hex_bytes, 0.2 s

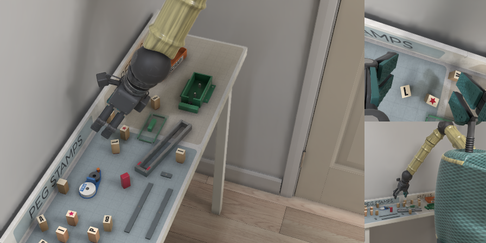R -180 968 969, -49 86 16, 32 0 95, 84. Camera 1068, 0 71 70, 100 0 0

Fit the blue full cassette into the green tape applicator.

8095A87FB80080080040B
